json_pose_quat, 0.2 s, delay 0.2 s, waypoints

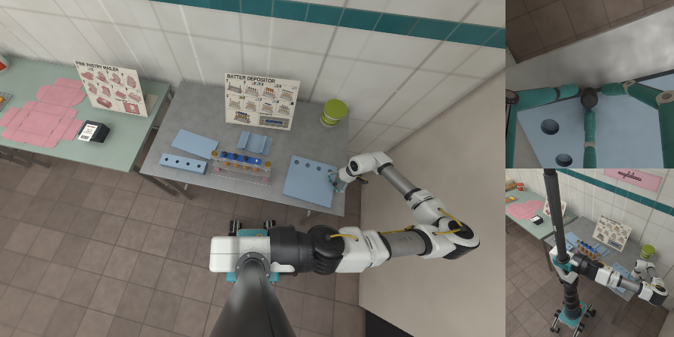R 357 -467 31, 0 0 -100, -47 89 0, 35, tips 0 -24 200, 21 12 199, -20 12 200. Base. Head 0 69. Camera 34 -12 1096, 36 1 -93, 0 -100 -1
{"arm": {"position": [0.357, -0.467, 0.031], "rotation": [0.002, -0.240, 0.971, 0.000], "gripper": 0.035, "thumb": [0.000, -0.024, 0.200], "index": [0.021, 0.012, 0.199], "middle": [-0.020, 0.012, 0.200]}, "base": [0.000, 0.000, 0.000], "head": [0.000, 1.198]}

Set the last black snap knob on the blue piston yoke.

{"arm": {"position": [0.357, -0.467, 0.032], "rotation": [-0.002, -0.239, 0.971, 0.002], "gripper": 0.024, "thumb": [0.000, -0.018, 0.200], "index": [0.017, 0.010, 0.199], "middle": [-0.015, 0.009, 0.200]}}
